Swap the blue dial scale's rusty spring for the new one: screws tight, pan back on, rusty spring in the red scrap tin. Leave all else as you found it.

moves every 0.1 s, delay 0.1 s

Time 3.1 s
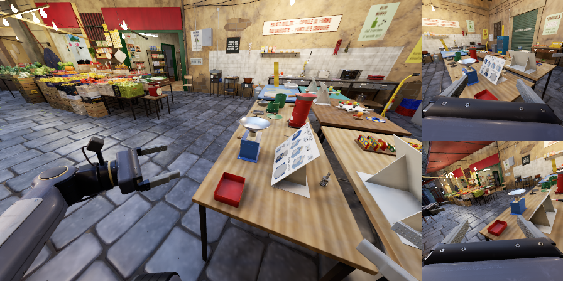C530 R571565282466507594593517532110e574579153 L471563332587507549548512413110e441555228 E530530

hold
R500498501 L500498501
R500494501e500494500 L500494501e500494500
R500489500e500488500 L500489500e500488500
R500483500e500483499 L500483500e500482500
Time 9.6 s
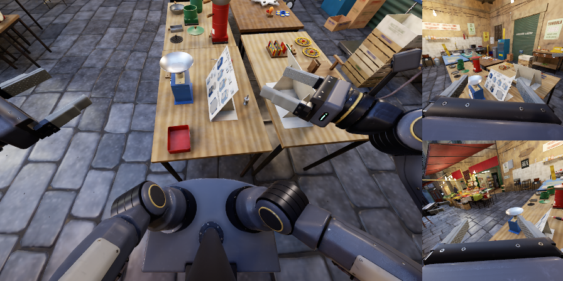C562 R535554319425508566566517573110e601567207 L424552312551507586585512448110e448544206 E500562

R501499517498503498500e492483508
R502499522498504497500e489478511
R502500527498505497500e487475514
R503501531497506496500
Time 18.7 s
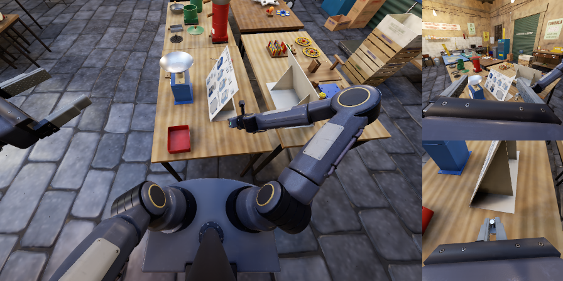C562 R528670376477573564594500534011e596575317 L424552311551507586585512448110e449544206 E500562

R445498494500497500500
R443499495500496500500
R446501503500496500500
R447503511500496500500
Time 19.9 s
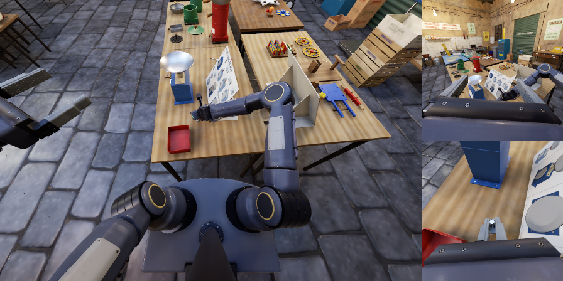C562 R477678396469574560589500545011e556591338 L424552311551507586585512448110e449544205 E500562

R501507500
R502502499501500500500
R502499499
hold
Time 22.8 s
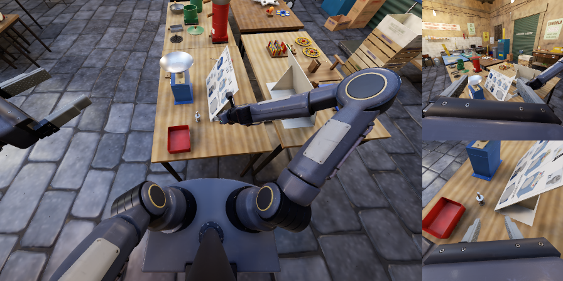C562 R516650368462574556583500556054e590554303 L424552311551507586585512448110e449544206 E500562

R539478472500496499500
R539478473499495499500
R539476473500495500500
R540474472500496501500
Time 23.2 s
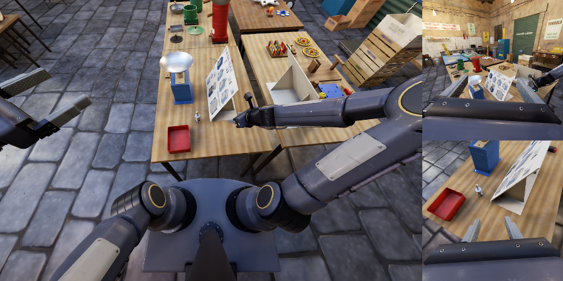C562 R531641357459574553579500561054e582537279 L424552311551507586585512448110e448544206 E500562

R542476471500496500500
R542477471499496500500
R542477472499496500500
R541477473499496500500
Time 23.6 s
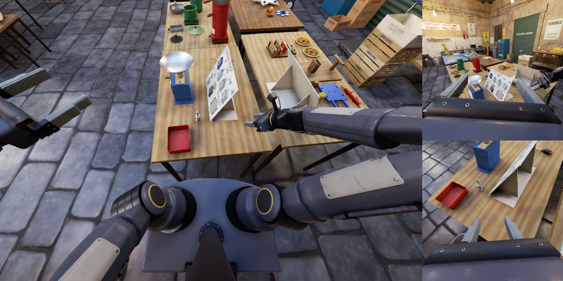C562 R548631345456574551576500565054e578532258 L424552312551507586585512448110e448544206 E500562

R539478474499496499500
R535480476499496499500
R526486483500497500500
R518490489500498500500
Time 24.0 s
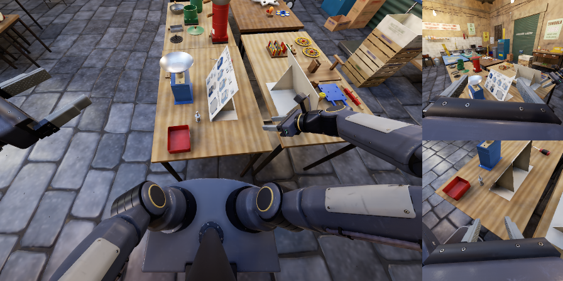C562 R563622335454574549572500569054e574532246 L424552312551507586585512448110e449544206 E500562

R510494494
hold
R502500499
R501500500
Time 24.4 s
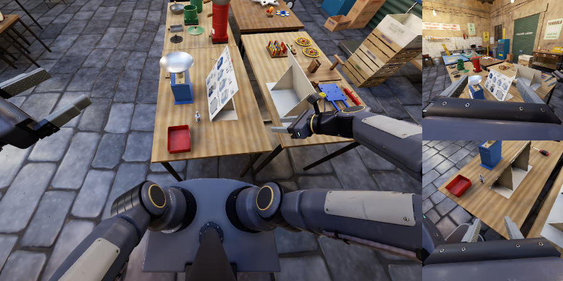C562 R567621333453574548571500570054e574532244 L424552311551507586585512448110e449544206 E500562

hold
hold
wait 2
R499500501
hold
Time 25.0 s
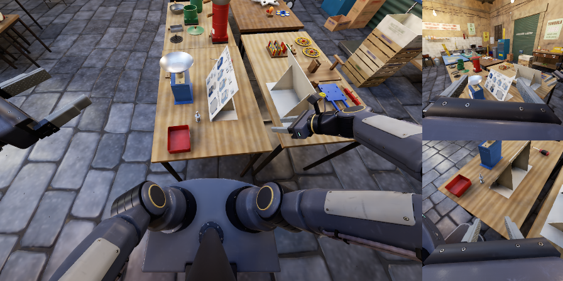C562 R567621333453574548571500570054e574532244 L424552311551507586585512448110e449544206 E500562

hold
R500500500
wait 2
B500504498
B499512494
B498521489
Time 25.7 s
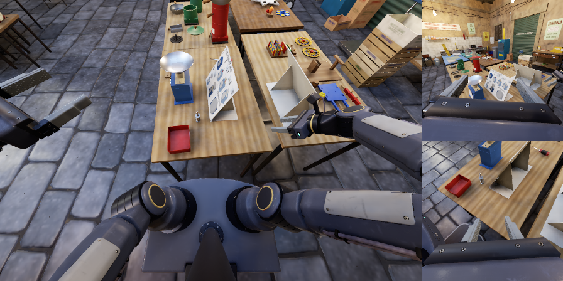C562 R566621333453574548571500570054e572532244 L423552311551507586585512448110e447544206 E500562

B498530484
B498539479
B497548475
B496554472
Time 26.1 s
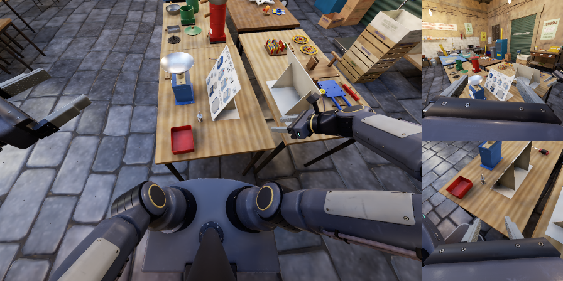C562 R566621333453574548571500570054e570532244 L423552311551507586585512449110e445544206 E500562

B496560468
B497565465
B497569464
B496572463
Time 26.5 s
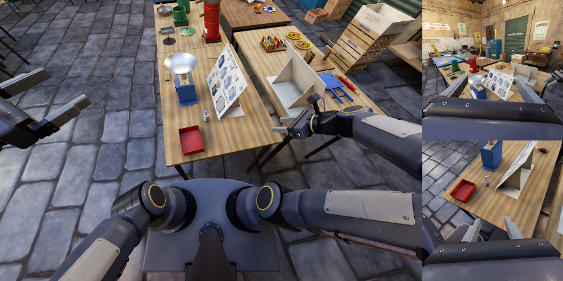C562 R566621333453574548571500570054e573532245 L424552312551507586585512448110e448544206 E500562

B496574461
B496574461
B496573461
B496571462
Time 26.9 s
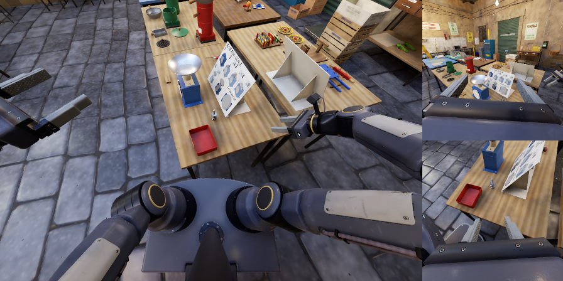C562 R567621333453574548571500570054e570532243 L424552311551507586585512448110e444544206 E500562

B497566465
B497561468
B497554472
B497547475
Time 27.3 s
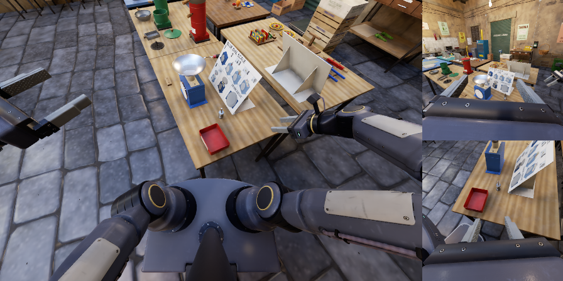C562 R567621333453574548572500570054e572532244 L424552312551507586585512448110e446544206 E500562

B497540479
B497532483
B498522488
B499512493
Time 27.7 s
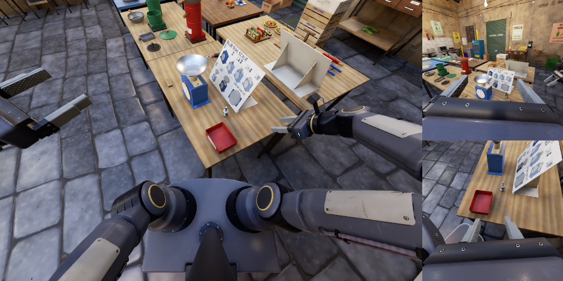C562 R567621333453574548572500570054e574532245 L424552312551507586585512448110e449544206 E500562

hold
hold
hold
hold
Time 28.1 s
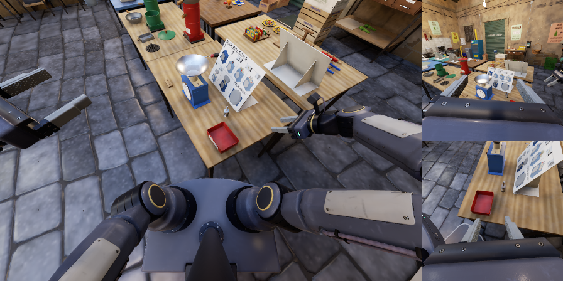C562 R567621333453574548572500570054e574532245 L424552311551507586585512448110e448544206 E500562

hold
B500501498
B500507492
B501515484
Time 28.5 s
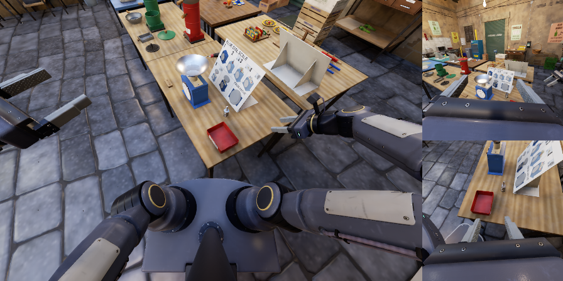C562 R567621333453574548571500570054e573532244 L424552311551507586585512448110e448544206 E500562

B502524474
B503531464
B504539455
B505546448
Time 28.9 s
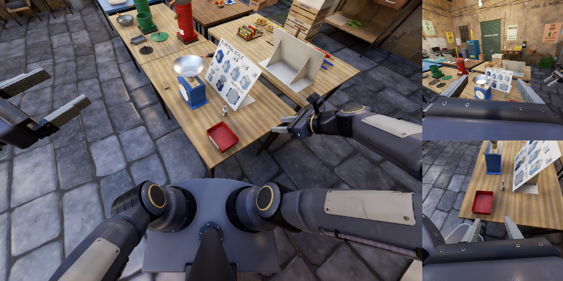C562 R566621333453574548571500570054e571532244 L423552311551507586585512449110e445544207 E500562

B507553440
B508560431
B508563427
B509567424
